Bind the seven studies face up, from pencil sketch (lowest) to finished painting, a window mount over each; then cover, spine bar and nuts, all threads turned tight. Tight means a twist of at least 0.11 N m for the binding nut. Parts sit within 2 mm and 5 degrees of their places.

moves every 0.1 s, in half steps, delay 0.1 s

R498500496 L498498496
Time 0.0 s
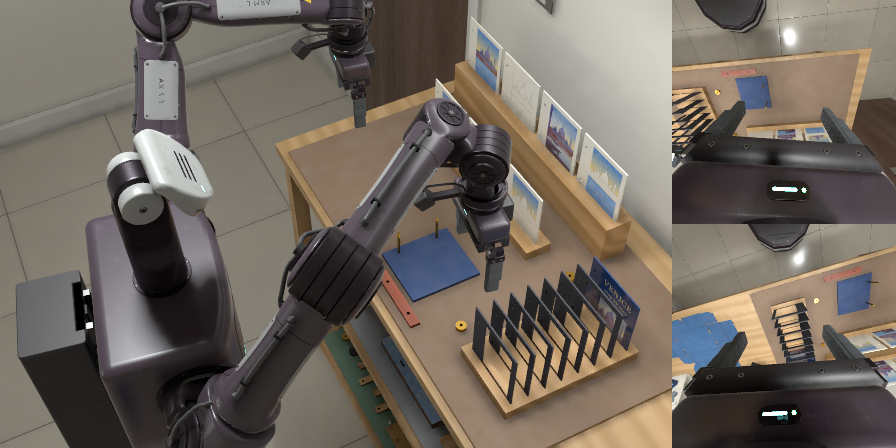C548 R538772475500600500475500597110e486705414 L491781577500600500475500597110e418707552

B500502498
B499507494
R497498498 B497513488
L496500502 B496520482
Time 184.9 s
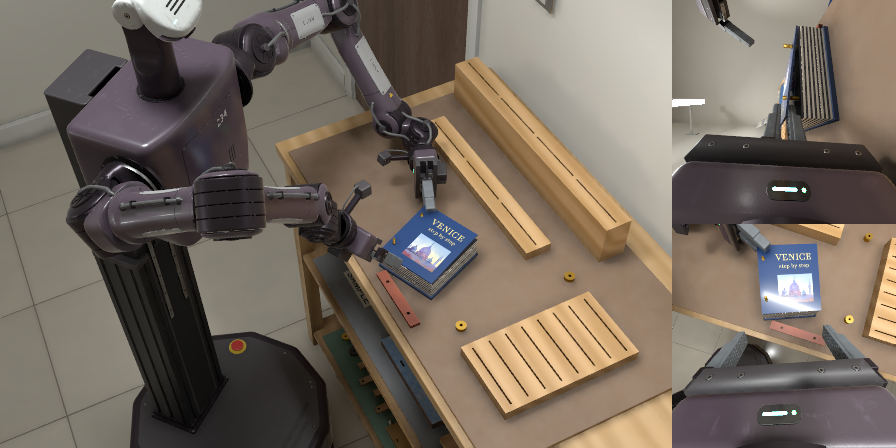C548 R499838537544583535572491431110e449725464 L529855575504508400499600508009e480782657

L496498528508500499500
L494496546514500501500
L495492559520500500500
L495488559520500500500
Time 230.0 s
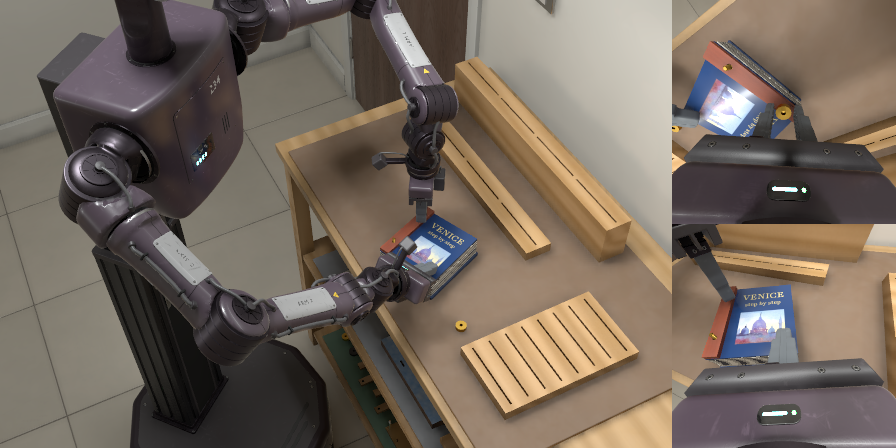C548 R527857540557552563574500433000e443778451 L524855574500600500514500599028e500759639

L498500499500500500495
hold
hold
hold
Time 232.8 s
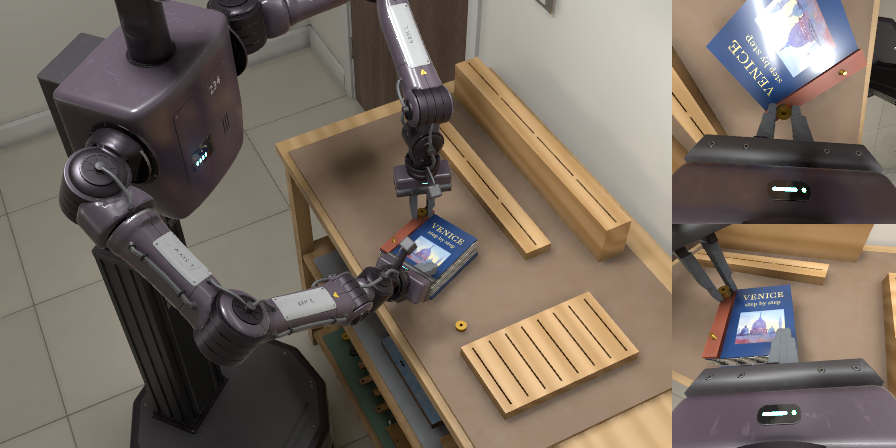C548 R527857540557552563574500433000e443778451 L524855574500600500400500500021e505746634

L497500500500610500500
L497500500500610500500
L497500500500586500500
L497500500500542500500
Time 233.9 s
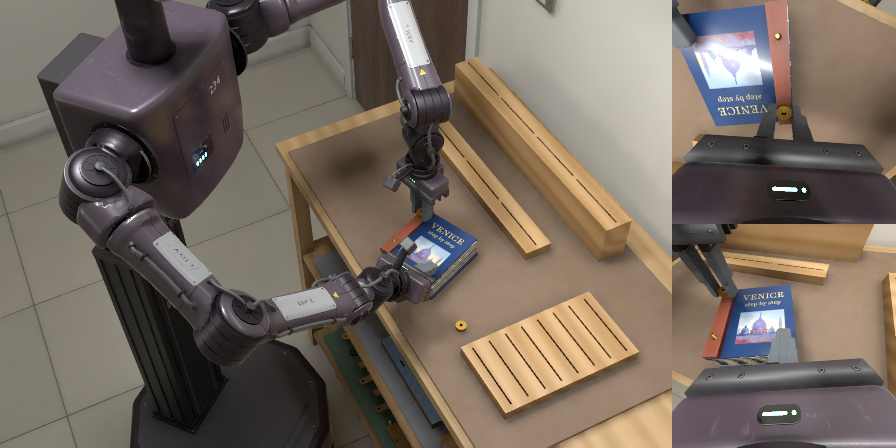C548 R527857540557552563574500433000e443778451 L524855574500600500439500579021e506743633

hold
hold
hold
L498498496500474500500
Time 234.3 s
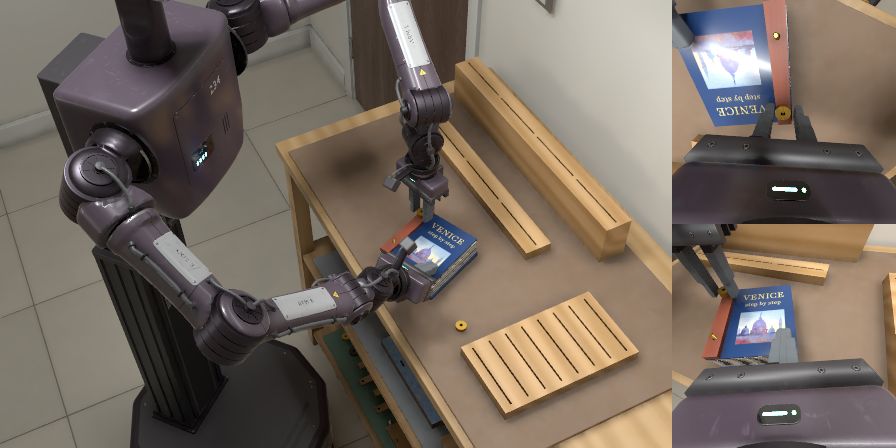C548 R527857540557552563574500433000e443778451 L524856575500600500439500579028e506743633

L498498496500428500500
L498498499501398498500
L499498502503392500500e501512498
L498498499500390500500
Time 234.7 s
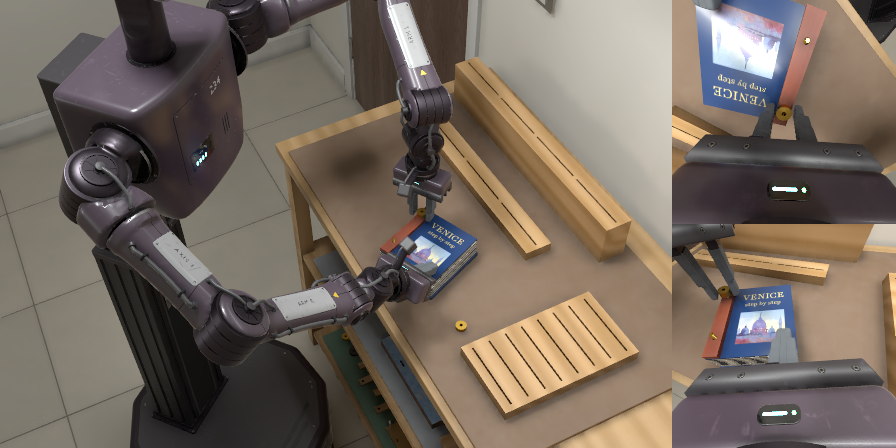C548 R527857540557552563574500433000e443778451 L524856574500600500410500544028e505745633

L498498499500388500500
L497498500500388500500e499510502
L497498500500390500500
L498498499500390500500
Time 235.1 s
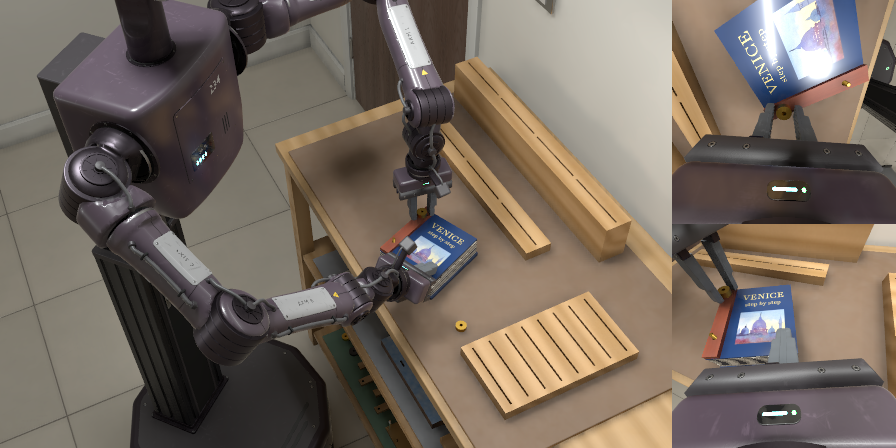C548 R527857540557552563574500433000e443778451 L524855574500600500408500462028e505748634

L498500499501388498500
L498498499501390498500
L498498499500390500500e499508502
L498498499500388500500
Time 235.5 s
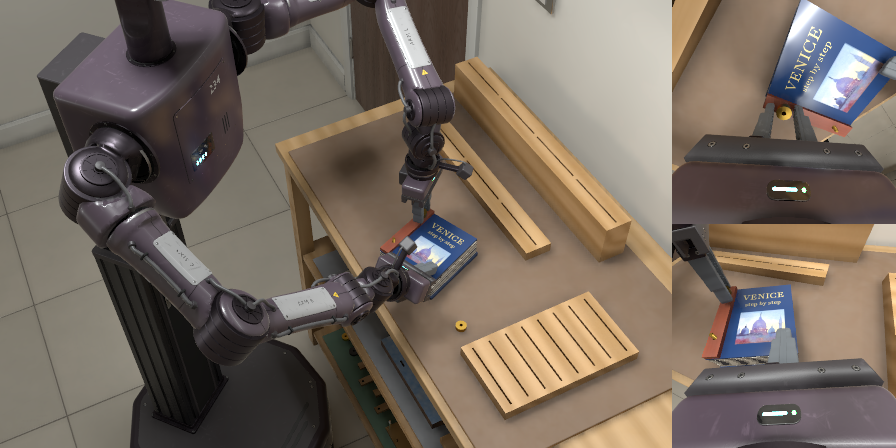C548 R527857540557552563574500433000e443778451 L524855574500600500467500406028e504751636

L496498499500388500500
L497500500500390500500
L498500499500390500500e500506500
L498498499500388500500
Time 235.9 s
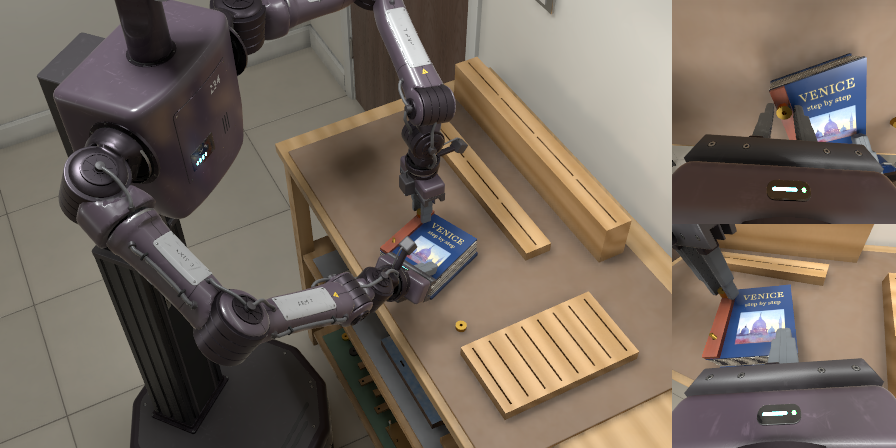C548 R527857540557552563574500433000e443778451 L524856574500600500549500413028e503753637

L497498498500388500500
L497498500502390501500
L497498500502390501500
L498498499500388500500e501506496
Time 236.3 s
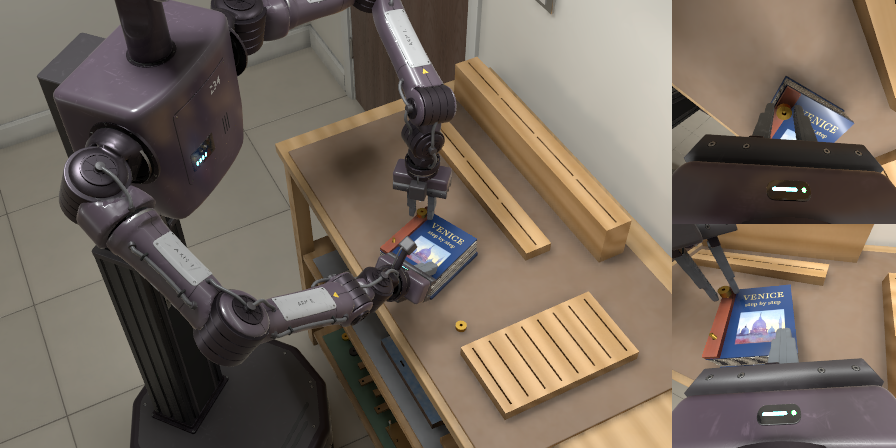C548 R527857540557552563574500433000e443778451 L524855574500600500598500479028e502755638

L498500499500390500500
L498498499501390498500
L496498499500388500500
L497498498500388500500
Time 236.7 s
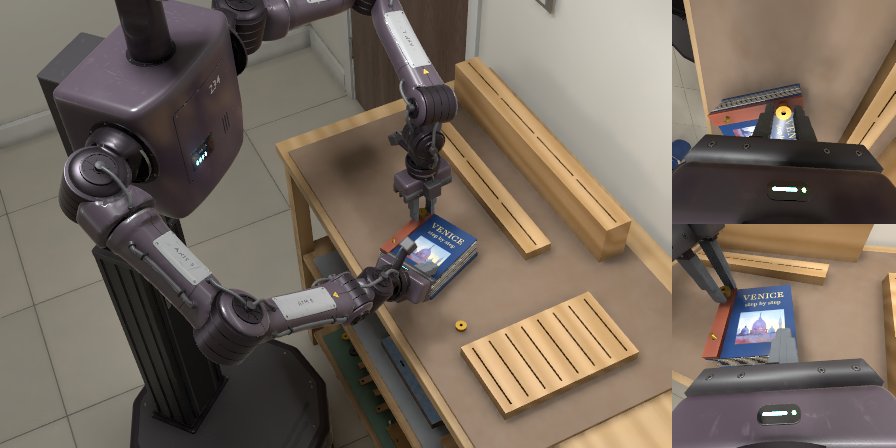C548 R527857540558552563574500433000e443778451 L524856574500600500581500559028e501757638

L498500499500390500500e503506492
L498498499500416500500
L498496499500460500500
hold
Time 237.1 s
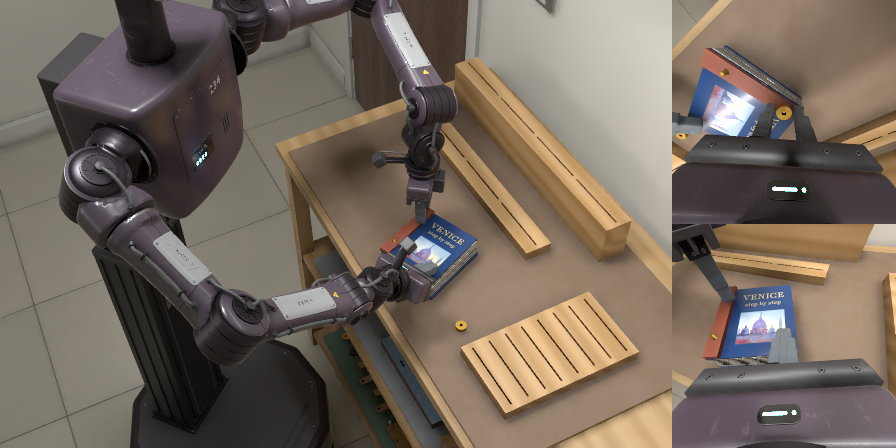C548 R527857540557552563574500433000e443778451 L524855574500600500517500599028e501758638

L497500500
L497500500500500500500
L497498500500500500495
hold
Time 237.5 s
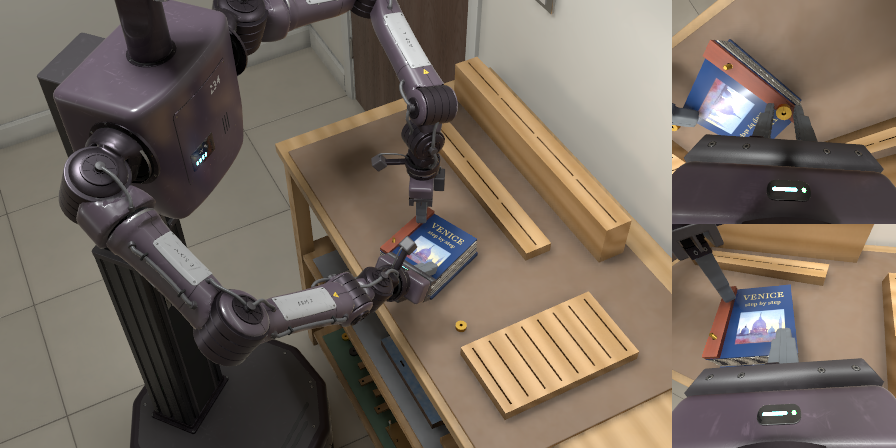C548 R527857540557552563574500433000e443778451 L524855574500600500512500599028e501758638

hold
hold
L498500499500500500495
hold
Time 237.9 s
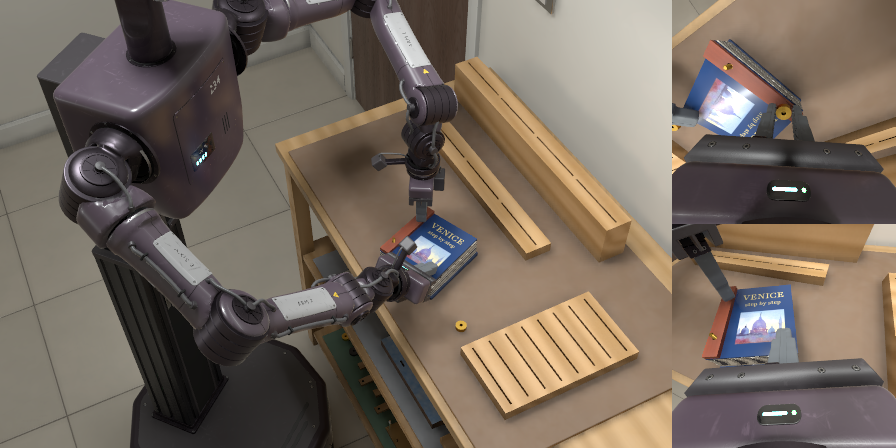C548 R527857540557552563574500433000e443778451 L524855574500600500513500599021e501758639

hold
hold
L498500499500524500495
L498500499500570500500
L498500499500600500500
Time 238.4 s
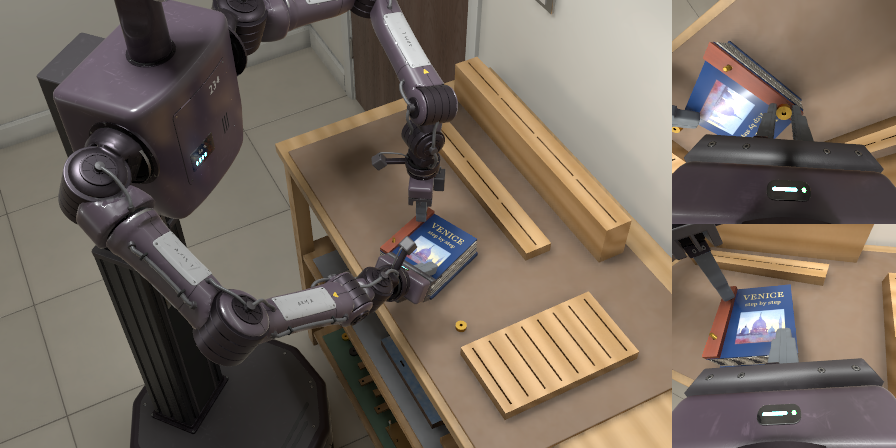C548 R527857540557552563574500433000e443778451 L524855574500600500520500598021e501758638

L498500499500610500500
L498500499500612500500e508486493
L498500499500612500500
L498500499500610500500
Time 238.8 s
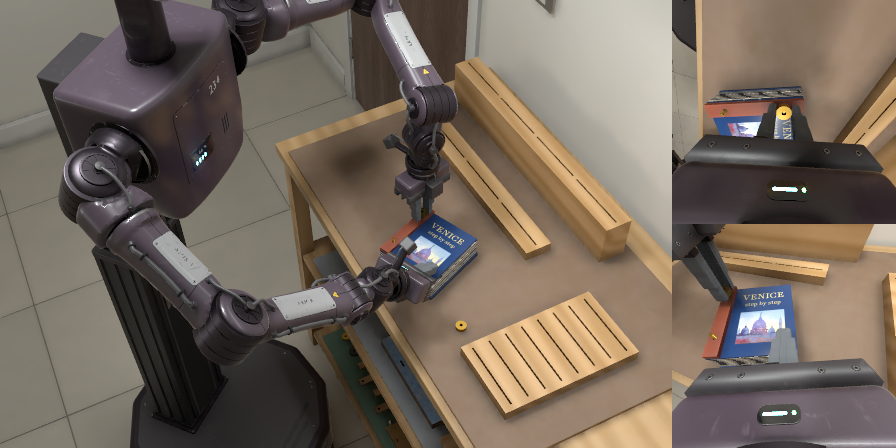C548 R527857540557552563574500433000e443778451 L524855574500600500584500554021e502757638

L498500499498610499500
L498500499498612499500
L498500499500612500500e507490491
L498500499500612500500
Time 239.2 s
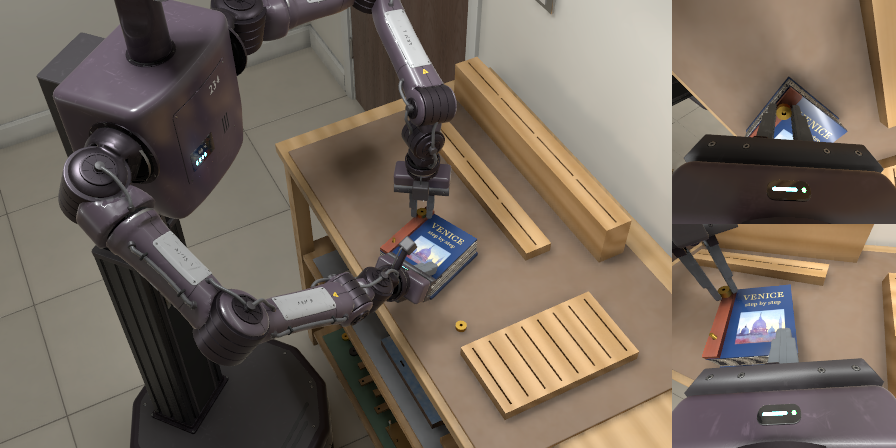C548 R527857540558552563574500433000e443778451 L524855574500600500596500473021e502755638

L498500499500610500500
L498500499500610500500
L497500500498610499500e506486492
L497500500498612499500
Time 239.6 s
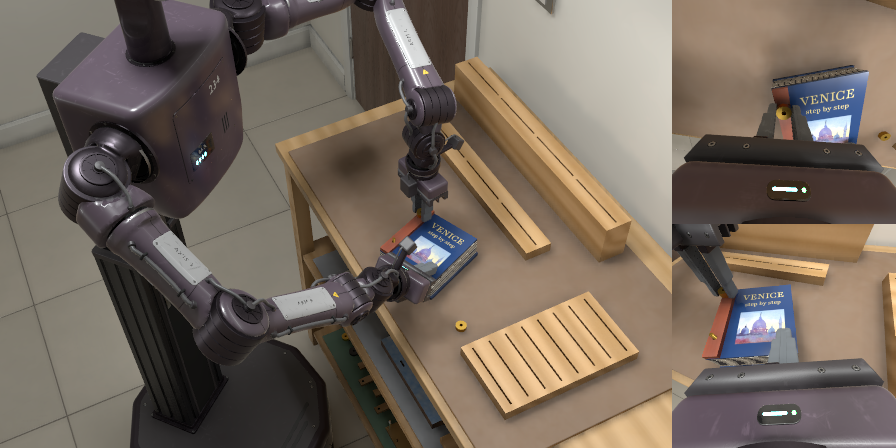C548 R527857540558552563574500433000e443778451 L524855574500600500544500410021e503753637

L497500500500612500500
L497500500500610500500
L498500499500610500500
L498500499500612500500e507486491
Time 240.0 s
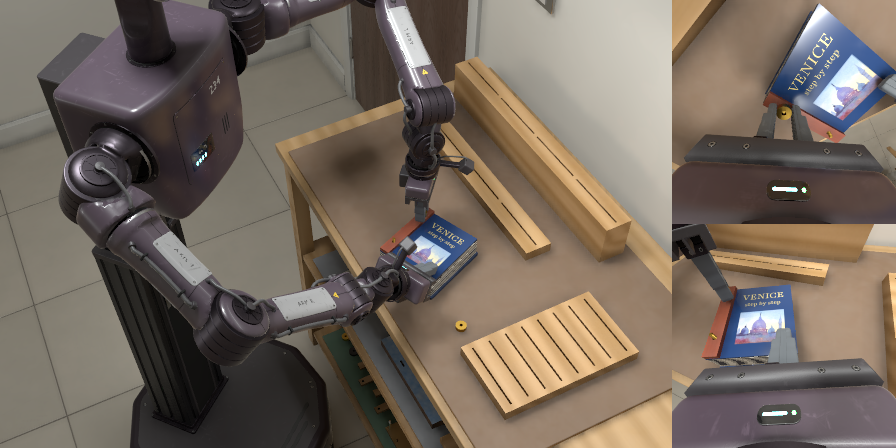C548 R527857540558552563574500433000e443778451 L524855574500600500461500408021e504750636

L497500500500612500500
L497500500500610500500
L497500500500612500500
L497500500500612500500e508484486
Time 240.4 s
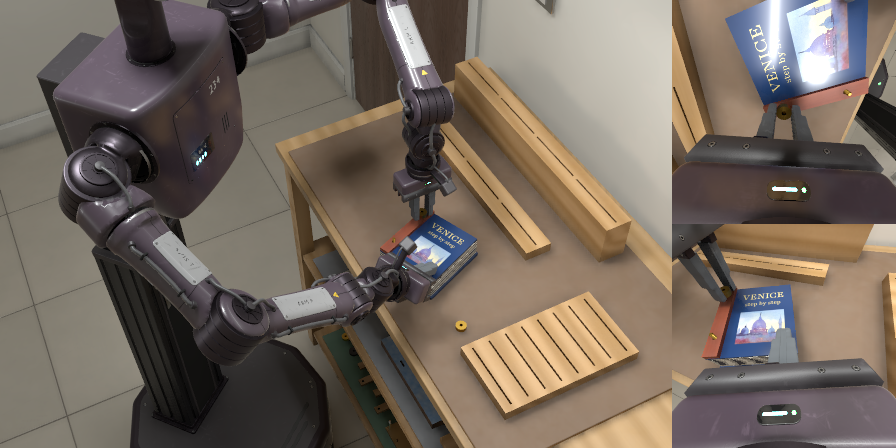C548 R527857540558552563574500433000e443778451 L524856574500600500405500468021e505748634

L497500500500610500500
L497500500500610500500
L497500500500612500500
L497500500500586500500
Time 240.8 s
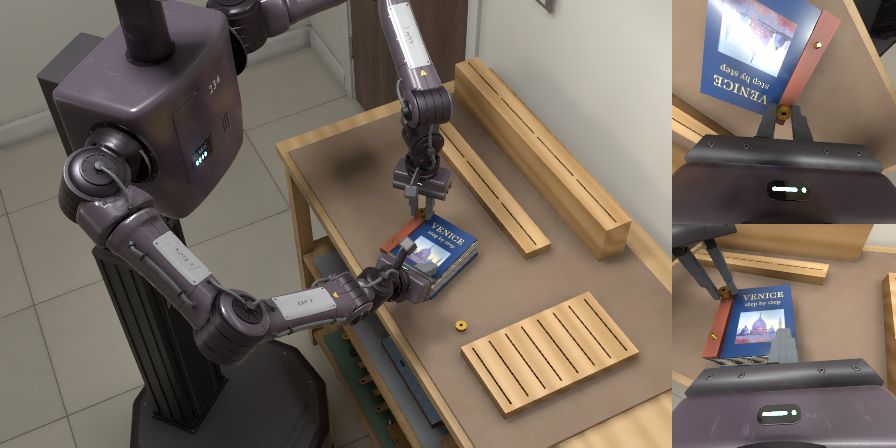C548 R527857540558552563574500433000e443778451 L524856574500600500413500549021e506744633

L498500499500540500500
L498500499500510500500
hold
hold
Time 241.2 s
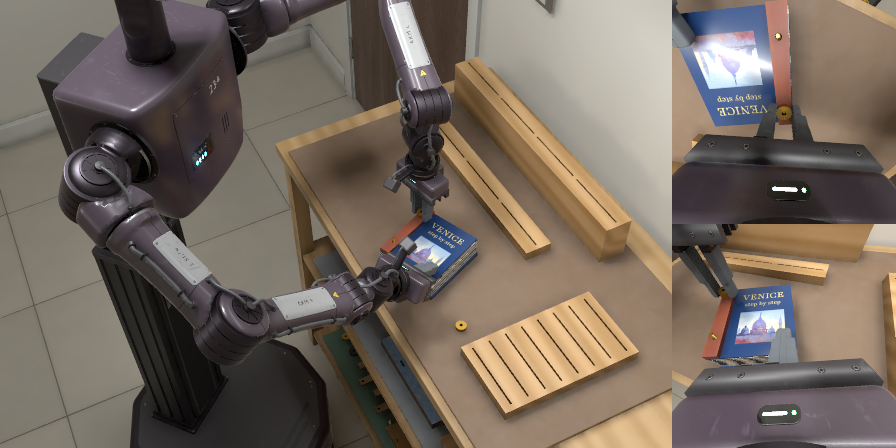C548 R527857540558552563574500433000e443778451 L524856574500600500439500579021e506743632

L497500500500500500510
L497500500500500500507
hold
hold
hold
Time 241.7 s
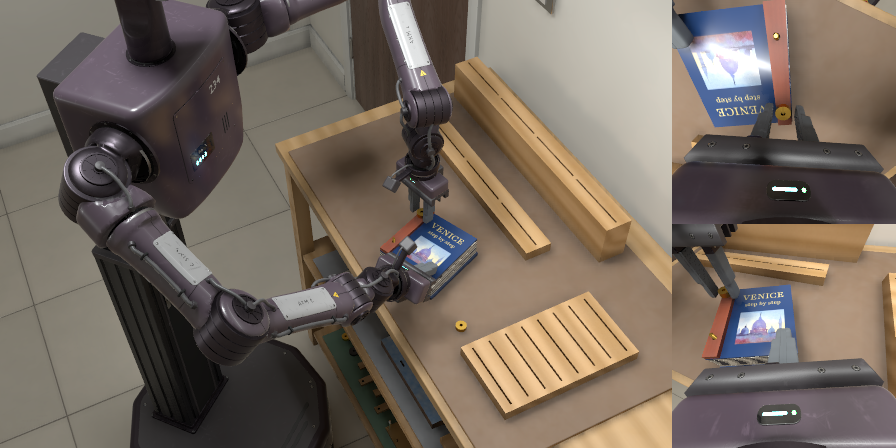C548 R527857540557552563574500433000e443778451 L524856575500600500439500579031e506743632

hold
L498496496500474500500
L498498496500430500500
L497500500500398500500e500512500
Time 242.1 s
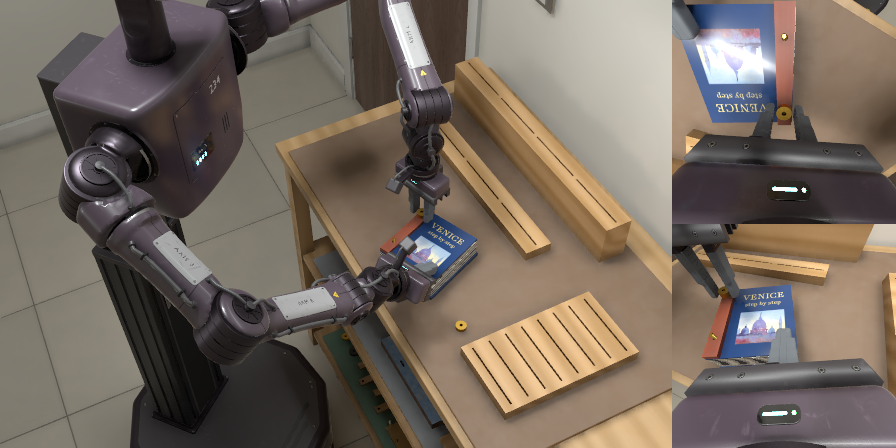C548 R527857540557552563574500433000e443778451 L524856574500600500428500569028e506744632

L499498502500390500500
L498496499500390500500
L497498500500388500500
L498500499501388498500e501508498
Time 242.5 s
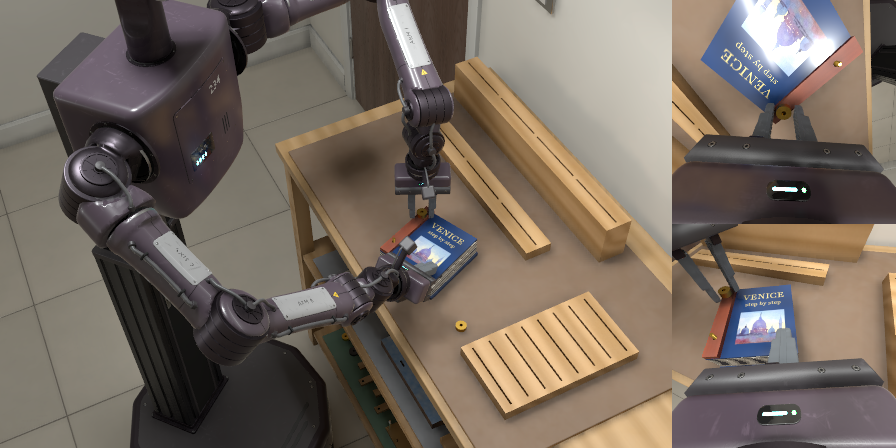C548 R527857540557552563574500433000e443778451 L524856574500600500400500493028e505746634

L498500499501390498500
L498498499500390500500
L497498500500390500500
L498498499500390500500
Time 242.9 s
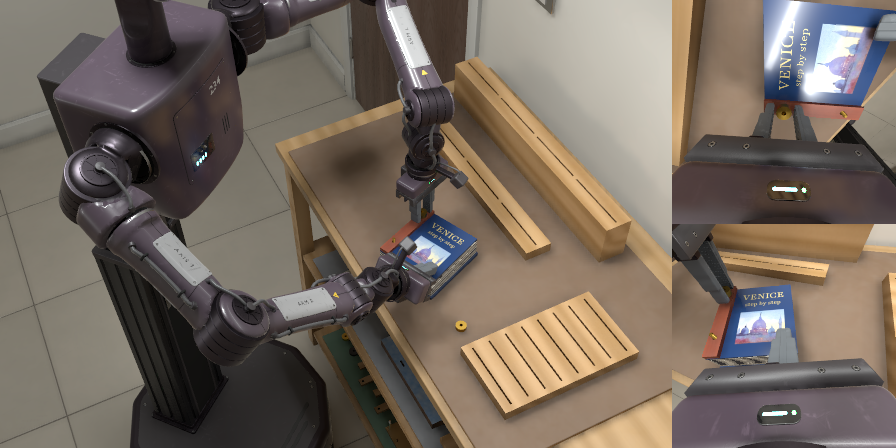C548 R527857540557552563574500433000e443778451 L524856574500600500439500421028e504749635

L498498499500388500500
L497498500500388500500e500510497
L496500499500390500500
L497498498500390500500
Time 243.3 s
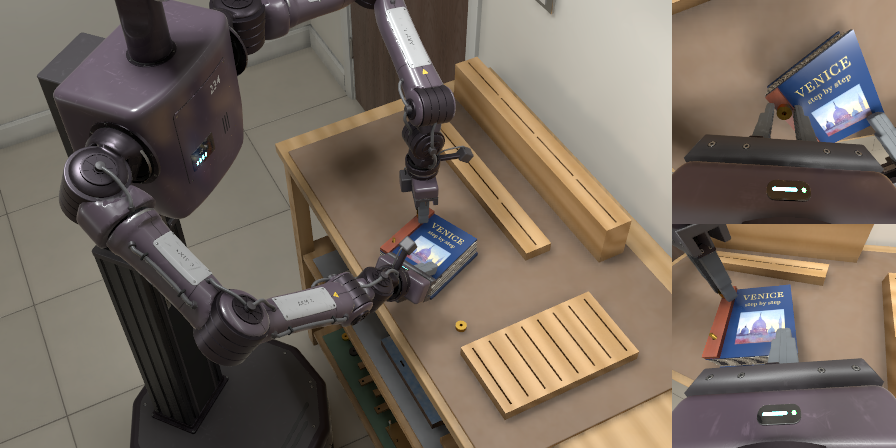C548 R527857540557552563574500433000e443778451 L524856574500600500519500402028e503752636

L498498499500388500500
L500498500500388500500e501508496
L497500500500390500500
L497498498500390500500
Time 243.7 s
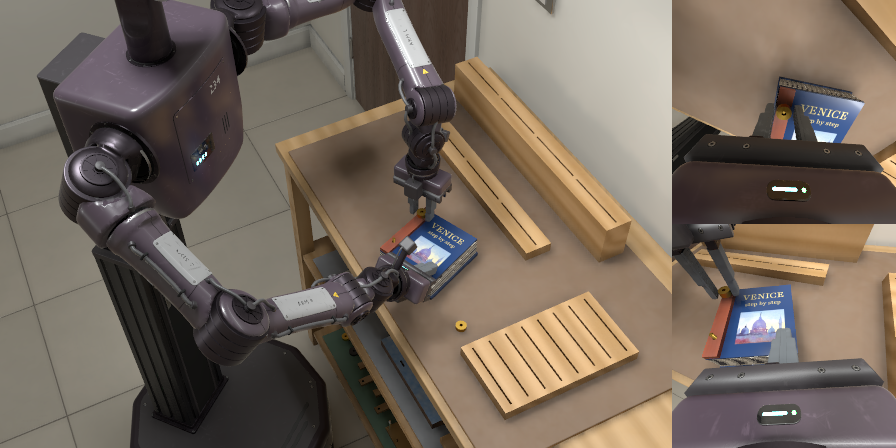C548 R527857540557552563574500433000e443778451 L524856574500600500586500449028e502754637

L496498499502390501500
L498498499502390501500e502510494
L498500499500388500500
L498498499500388500500
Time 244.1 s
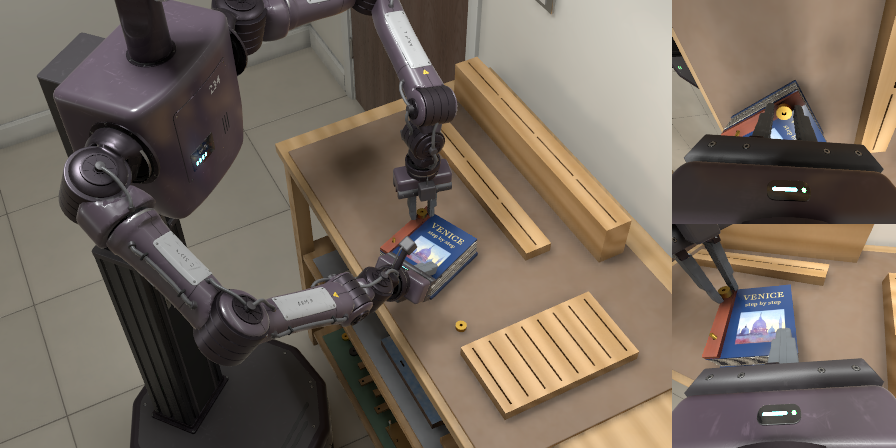C548 R527857540557552563574500433000e443778451 L524856574500600500595500530028e502756638

L497498500500390500500e501506496
L497498500501390498500
L498498499500388500500
L497500498500414500500
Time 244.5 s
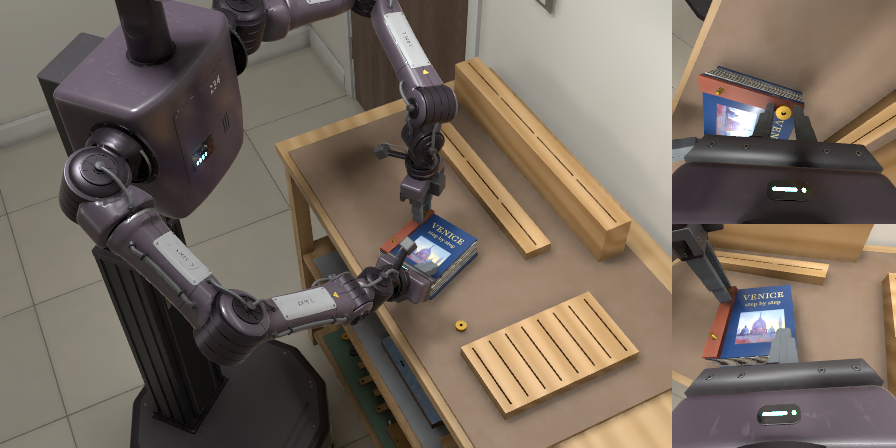C548 R527857540557552563574500433000e443778451 L524856574500600500540500591028e501758638

L497500500500458500500
hold
L498498499
hold
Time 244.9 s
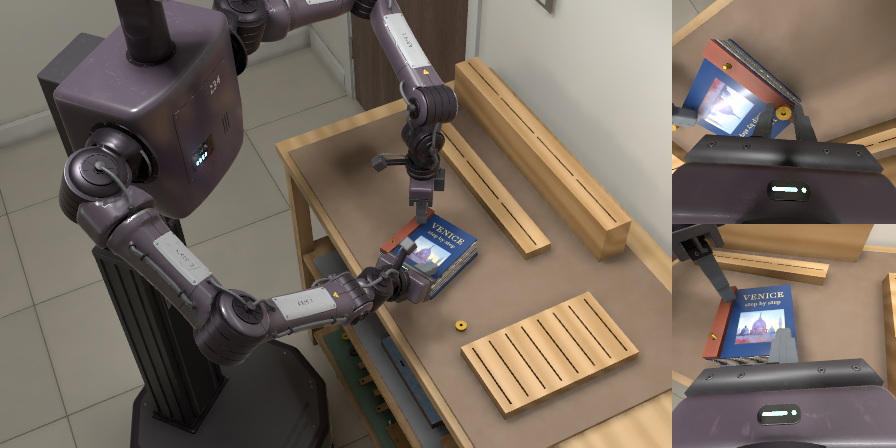C548 R527857540557552563574500433000e443778451 L524856574500600500512500599028e500759639

L498498499500500500495
hold
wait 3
L496498499500502500495
hold
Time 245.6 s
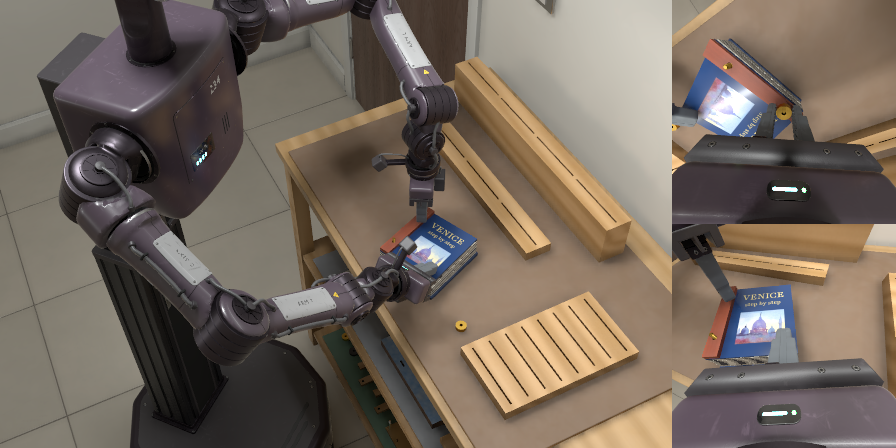C548 R527857540557552563574500433000e443778451 L524856574500600500512500599023e501759639

hold
L497498500500524500500
L497498500500570500495
L497498500500600500500e508486493
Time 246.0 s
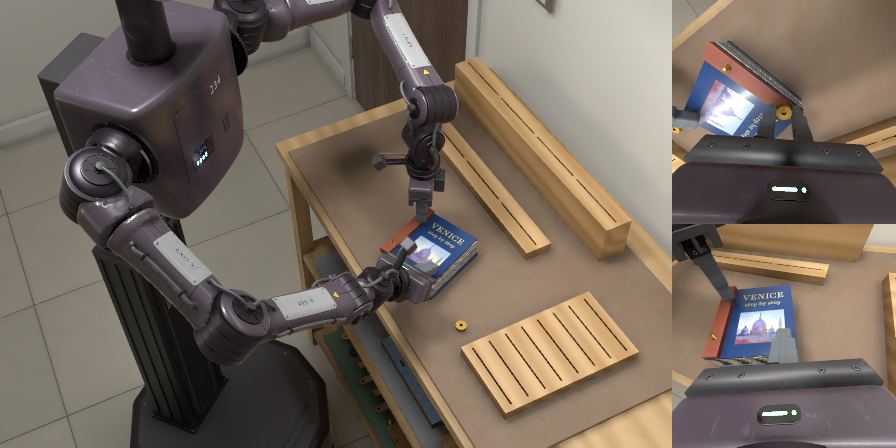C548 R527857540557552563574500433000e443778451 L524856574500600500520500598021e500759639

L497498500500610500500
L497498500500610500500
L497498500500610500500
L497498500500612500500
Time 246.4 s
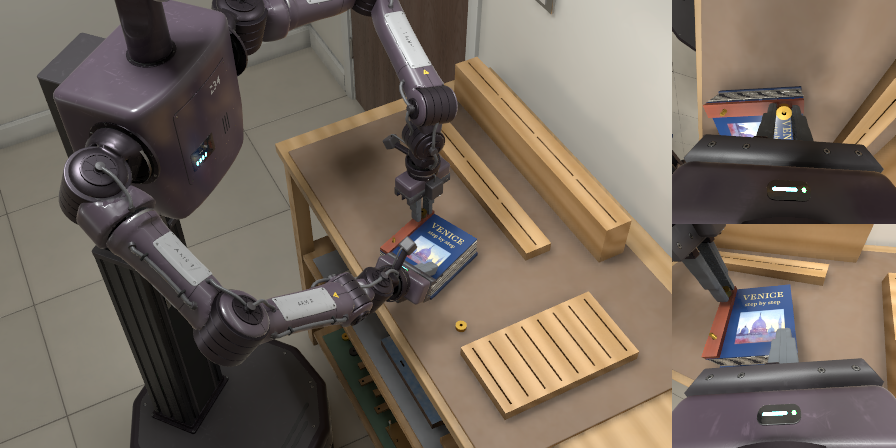C548 R527857539558552563574500433000e443778451 L524856574500600500584500554021e501757638

L497498500500612500500e507490491
L497498500500612500500
L497498500500610500500
L497498500500610500500
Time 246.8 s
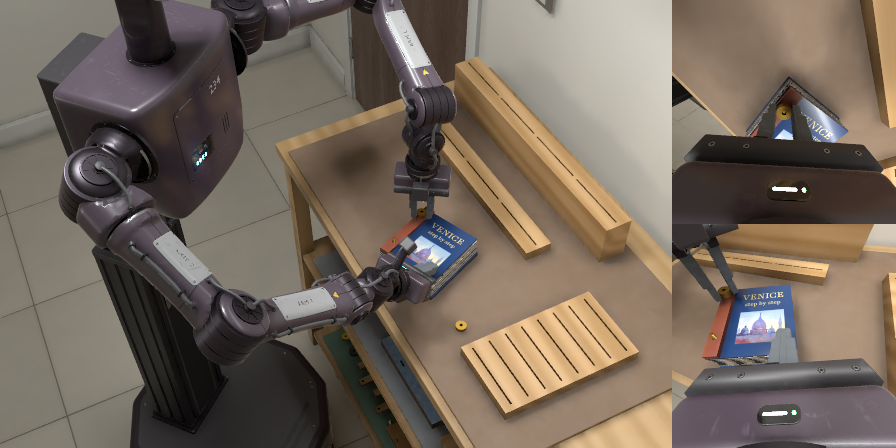C548 R527857540558552563574500433000e443778451 L524856574500600500596500472021e502755637

L498498499500612500500e509488489
L498498499500612500500
L498498499500610500500
L498498499500610500500
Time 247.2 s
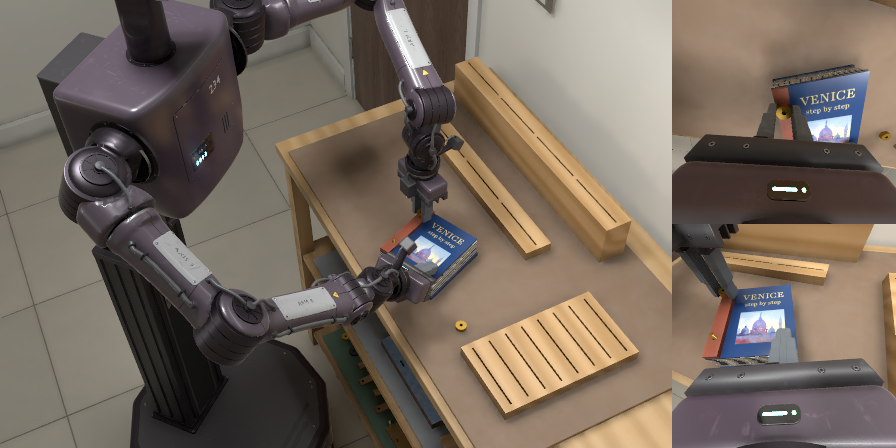C548 R527857540557552563574500433000e443778451 L524856574500600500543500410021e503753636

L498498499500612500500e507488491
L498498499500612500500
L498498499500610500500
L498498499500610500500e507484491
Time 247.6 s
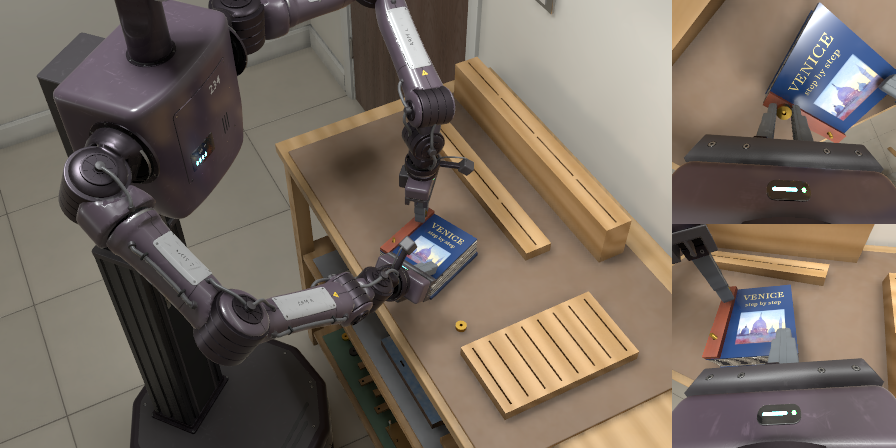C548 R527857540557552563574500433000e443778451 L524856574500600500461500408021e504750635

L498498499500612500500
L498498499500612500500
L498498499499610502500
L498498499499610502500
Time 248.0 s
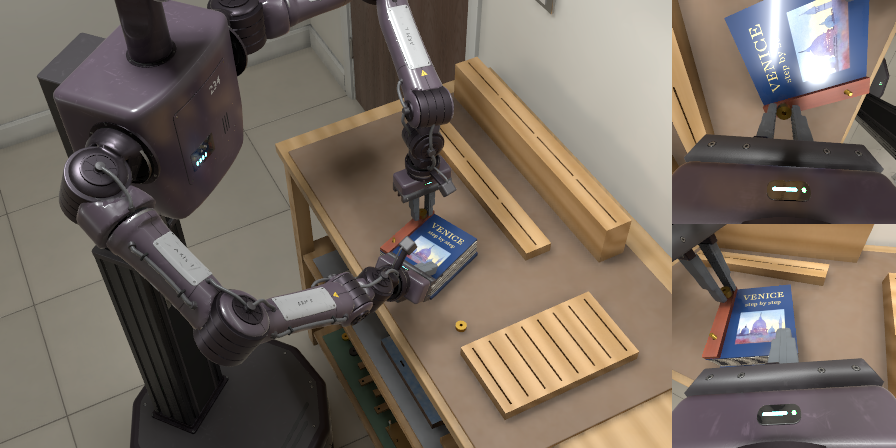C548 R527857540557552563574500433000e443778451 L524856574500600501409500458021e505748634

L497498498500612500500e507486488
L497498498500612500500
L497498498500610500500
L497498498500586500500
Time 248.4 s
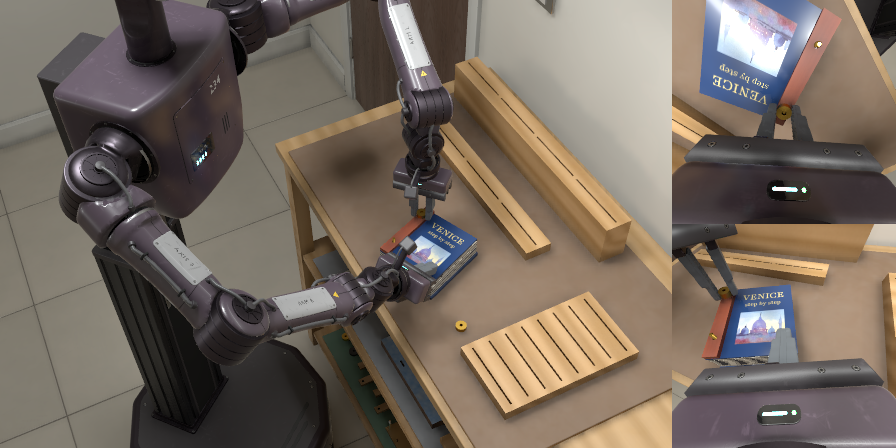C548 R527857540557552563574500433000e443778451 L524856574500600501413500550021e506745633

L497498498500542500500e503490492
hold
hold
L496498499500500500510
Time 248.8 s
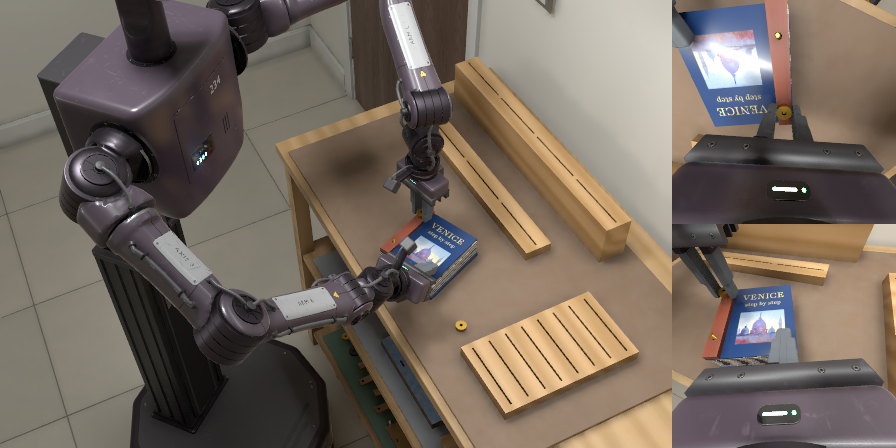C548 R527857540557552563574500433000e443778451 L524856574500600500439500579021e506743632

L496498499500500500507
hold
hold
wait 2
L500500500500492500500
